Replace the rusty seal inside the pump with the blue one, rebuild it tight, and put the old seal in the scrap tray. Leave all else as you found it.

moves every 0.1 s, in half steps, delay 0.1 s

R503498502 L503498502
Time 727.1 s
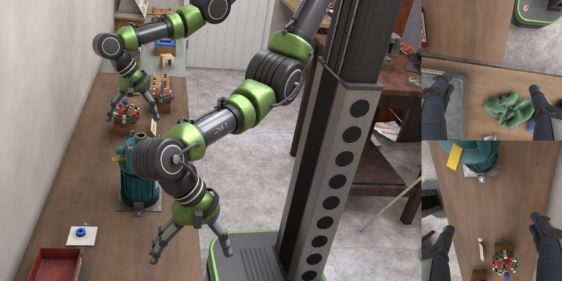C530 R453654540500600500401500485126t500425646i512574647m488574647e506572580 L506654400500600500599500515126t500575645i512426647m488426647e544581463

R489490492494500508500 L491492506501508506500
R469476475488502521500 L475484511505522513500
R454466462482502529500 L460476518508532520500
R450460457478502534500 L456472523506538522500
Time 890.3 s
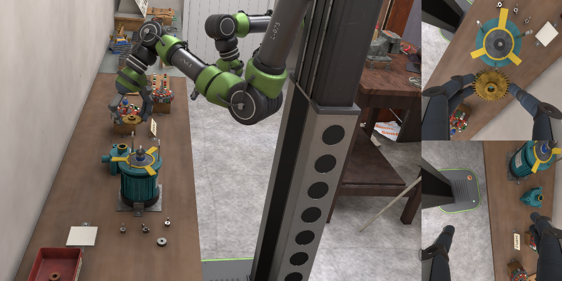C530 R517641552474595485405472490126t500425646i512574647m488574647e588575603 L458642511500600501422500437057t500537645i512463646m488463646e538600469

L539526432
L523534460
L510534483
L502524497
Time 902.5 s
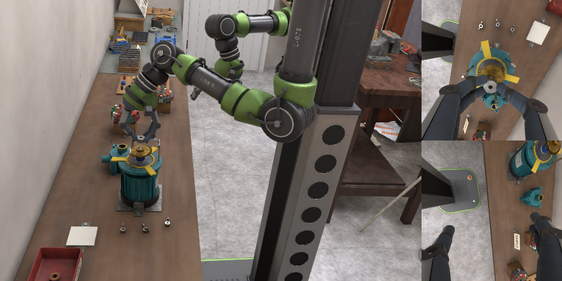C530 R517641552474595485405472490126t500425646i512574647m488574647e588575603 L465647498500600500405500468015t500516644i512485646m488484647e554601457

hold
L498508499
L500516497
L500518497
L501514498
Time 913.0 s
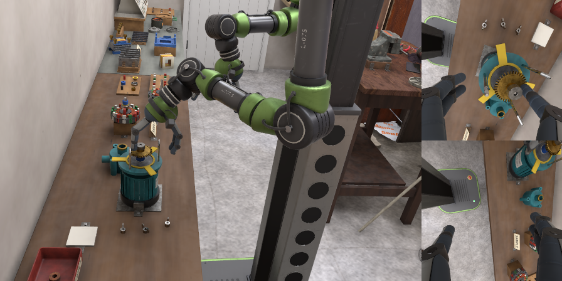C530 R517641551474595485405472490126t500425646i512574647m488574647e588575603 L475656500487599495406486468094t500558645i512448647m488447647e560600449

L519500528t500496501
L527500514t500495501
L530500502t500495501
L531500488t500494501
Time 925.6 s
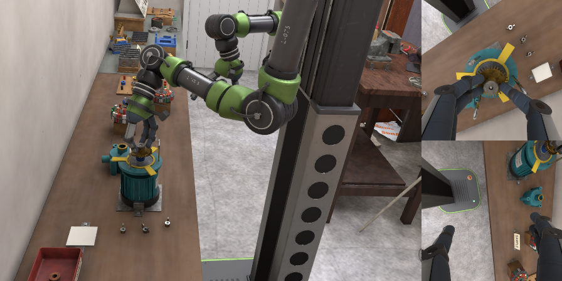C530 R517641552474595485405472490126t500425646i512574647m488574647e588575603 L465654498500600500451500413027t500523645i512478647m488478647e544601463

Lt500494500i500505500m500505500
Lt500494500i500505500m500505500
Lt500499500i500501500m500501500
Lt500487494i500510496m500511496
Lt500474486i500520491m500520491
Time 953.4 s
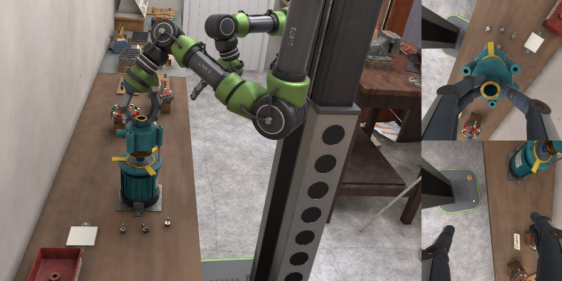C530 R517641552474595485405472490126t500425646i512574647m488574647e588575603 L465635498500600500411500454021t500520644i512482646m488481647e550601459

L503544500
L503538500
L503530500
L502520501
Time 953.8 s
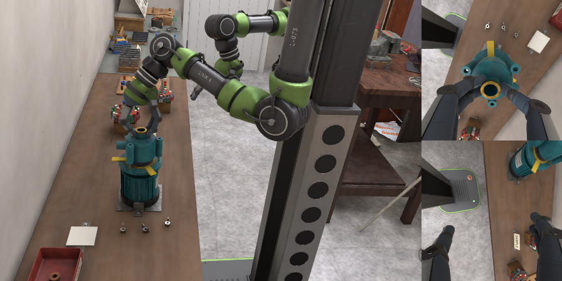C530 R517641552474595485405472490126t500425646i512574647m488574647e588575603 L465644498500600500411500454021t500520644i512482646m488481647e551601458

L502510501
hold
hold
L502502501t500478491i500518493m500520492
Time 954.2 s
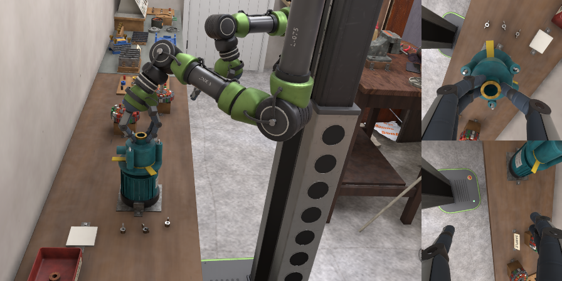C530 R517641551474595485405472490126t500425646i512574647m488574647e588575603 L465647498500600500411500454021t500520644i512482646m488481646e552601458

Lt500492498i500506498m500507498
Lt500501500i500499500m500499500
Lt500502500i500498500m500498500
Lt500502500i500497500m500497500
hold
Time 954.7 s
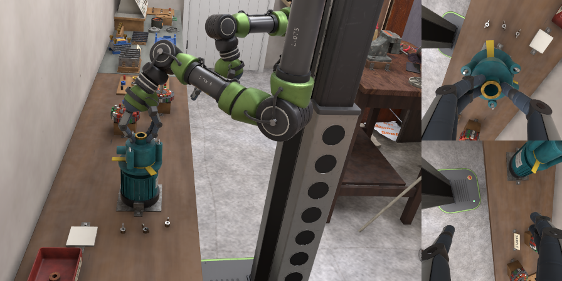C530 R517641552474595485405472490126t500425646i512574647m488574647e588575603 L465647498500600500411500453026t500523645i512480646m488479647e552601458

hold
Lt500500499
L503498500
hold
L501496498
L501486498
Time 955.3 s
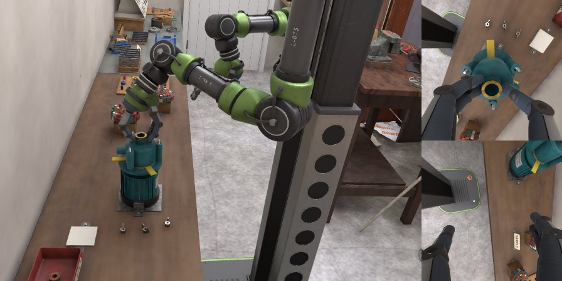C530 R517641552474595485405472490126t500425646i512574647m488574647e588575603 L465647498500600500411500453029t500524644i512478646m488477647e552601458

L501472498
L501458498
L500454490500502500500
L493464455500506500500t500500501i500498500m500498500
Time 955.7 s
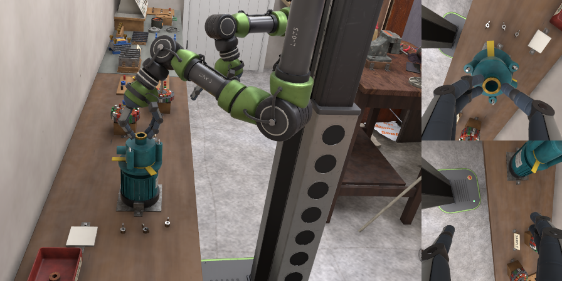C530 R517641552474595485405472490126t500425646i512574647m488574647e588575603 L465643498500600500411500453029t500524644i512478646m488477647e551601458

L486480416500510500500
L483492387500512500500t500501501i500498500
L481500378500514500500
L483514380500514500500i500499500
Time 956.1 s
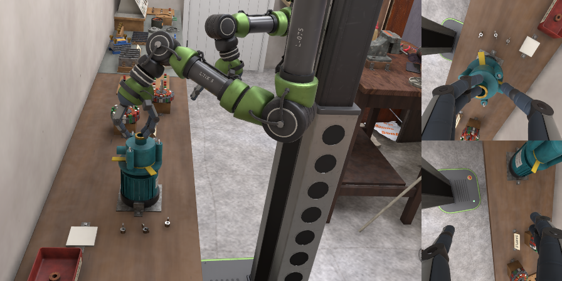C530 R517641552474595485405472490126t500425646i512574647m488574647e588575603 L463639486500600500409500458031t500524645i512477646m488476647e555601457

L483532387498514499500
L486560406497516500500t500501500
L490586429499516502500
L494608457499514502500
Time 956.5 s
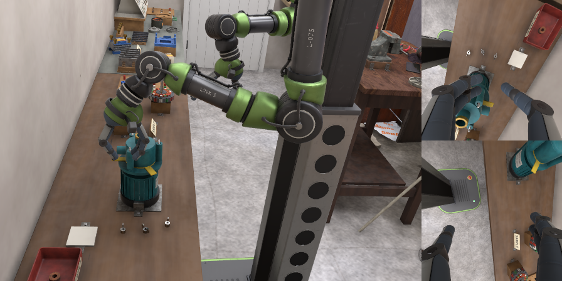C530 R517641551474595485405472490126t500425646i512574647m488574647e588575603 L460642468501600501406501465032t500525645i512476646m488475647e560600458

L498616479499514502500
L500622493499514502500
L501622498500512500500
L500622500500512500500
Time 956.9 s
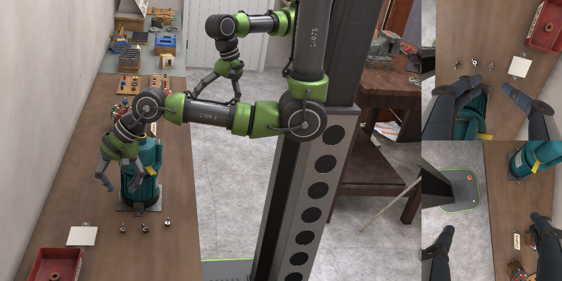C530 R517641552474595485405472490126t500425646i512574647m488574647e588575603 L459664460501600500403500476033t500526645i512476646m488475647e561600459

L502614501500510500500
L503592500500508503500
L501562498
L501532498
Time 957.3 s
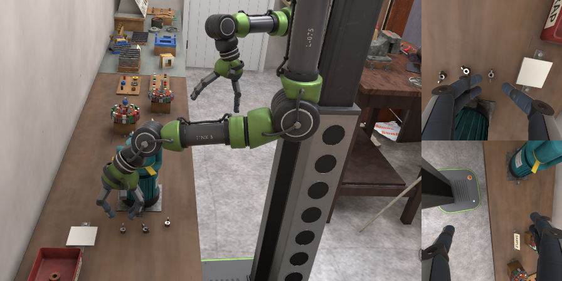C530 R517641552474595485405472490126t500425646i512574647m488574647e588575603 L459685460501600500402501482033t500526645i512476646m488475647e557600459

L502512501500500500500
hold
hold
hold
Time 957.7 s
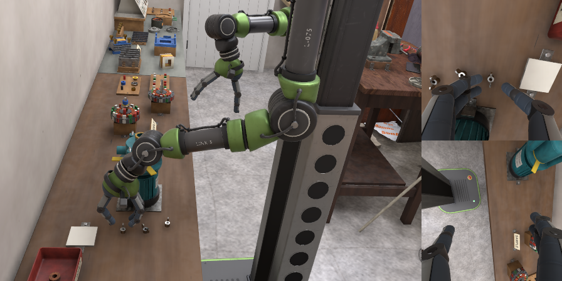C530 R517641552474595485405472490126t500425646i512574647m488574647e588575603 L459689460500600500401500483033t500526645i512476646m488475647e556601459

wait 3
L500500500
hold
hold
L500520500500502500500t500496500i500505500m500505500
L501540498500504500500
L501544498t500496500m500505500
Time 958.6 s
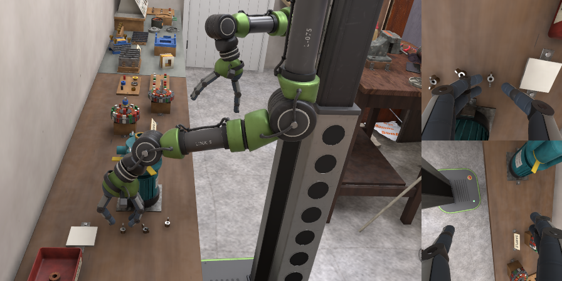C530 R517641552474595485405472490126t500425646i512574647m488574647e588575603 L459690460500600500401500483031t500525645i512477646m488476647e555601459

L503532500t500497499m500503499
L502516501t500489496i500508497m500509497
L500506500t500498499i500502499m500503499
Lt500493498i500506498m500506498
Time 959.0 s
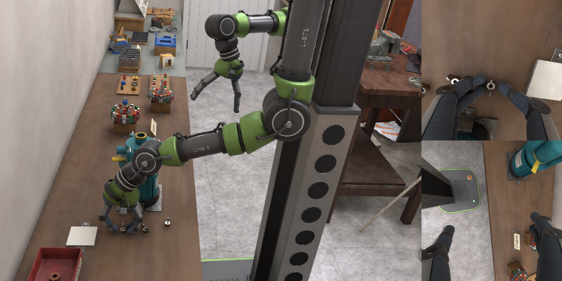C530 R517641552474595485405472490126t500425646i512574647m488574647e588575603 L459697460500600500401500484019t500518644i512482646m488483646e553601460

Lt500505503i500497502m500496502
hold
Lt500501502i500500502m500500502
Lt500497501i500504501m500504501
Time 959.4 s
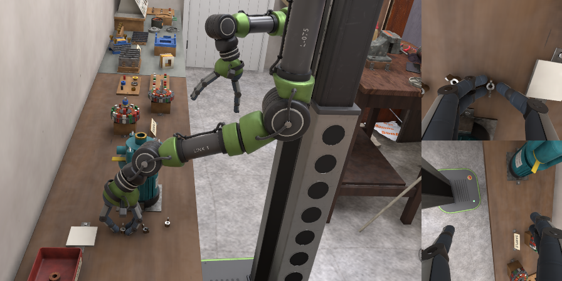C530 R517641552474595485405472490126t500425646i512574647m488574647e588575603 L459697460500600500401500484017t500518645i512483646m488484646e552601460

Lt500496500i500505500m500505500
Lt500495500i500506500m500506500
Lt500495500i500506500m500506500
Lt500495500i500505500m500505500
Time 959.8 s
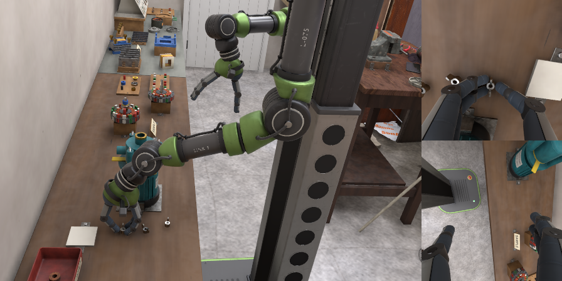C530 R517641552474595485405472490126t500425646i512574647m488574647e588575603 L459697460500600500401500484010t500514645i512487647m488488647e553601460

Lt500499500i500501500m500501500
Lt500496498i500504498m500504498
L503504500t500492496i500507497m500507497
Lt500489495i500509496m500509496
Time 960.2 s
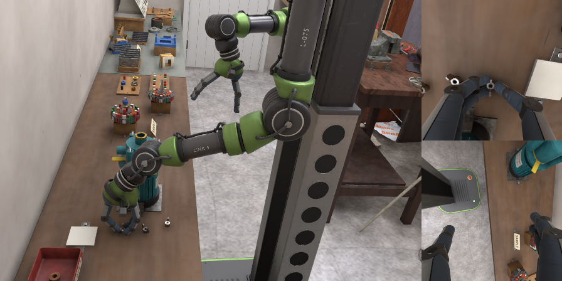C530 R517641552474595485405472490126t500425646i512574647m488574647e588575603 L459696460500600500401500484007t500513646i512489647m488490647e553601460

hold
hold
L501486498
L500464500500498500500
